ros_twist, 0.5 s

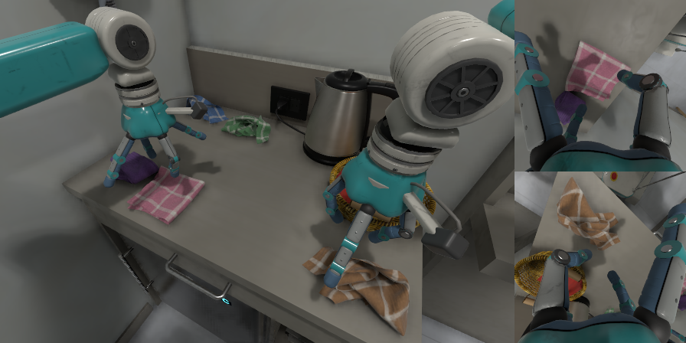R 387 -71 253, 5 4 -100, 38 92 6, 36, tips 0 -25 123, 96 0 108, 0 25 123, -95 0 110. L 475 275 235, 0 -1 -100, -51 -86 1, 67, tips 0 40 123, 97 0 108, 0 -40 123, -96 0 108. Base. Head 13 41. Camera 158 18 532, 73 16 -66, 22 -98 0

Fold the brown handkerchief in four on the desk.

right_twist: {linear: {x: 0.002, y: 0.021, z: -0.022}, angular: {x: -0.09, y: 0.07, z: 0.57}}
right_gripper: {position: 0.036}
right_thumb: {thumb_x: 0.000, thumb_y: 0.000, thumb_z: 0.000}
right_index: {index_x: 0.000, index_y: 0.000, index_z: 0.000}
right_middle: {middle_x: 0.000, middle_y: 0.000, middle_z: 0.000}
right_ring: {ring_x: 0.000, ring_y: 0.000, ring_z: 0.000}
left_twist: {linear: {x: 0.000, y: 0.000, z: 0.000}, angular: {x: 0.00, y: 0.00, z: 0.00}}
left_gripper: {position: 0.067}
left_thumb: {thumb_x: 0.000, thumb_y: 0.000, thumb_z: 0.000}
left_index: {index_x: 0.000, index_y: 0.000, index_z: 0.000}
left_middle: {middle_x: 0.000, middle_y: 0.000, middle_z: 0.000}
left_ring: {ring_x: 0.000, ring_y: 0.000, ring_z: 0.000}
cmd_vel: {linear: {x: 0.000, y: 0.000}, angular: {z: 0.000}}
head: {pan: 0.00, tilt: 0.00}
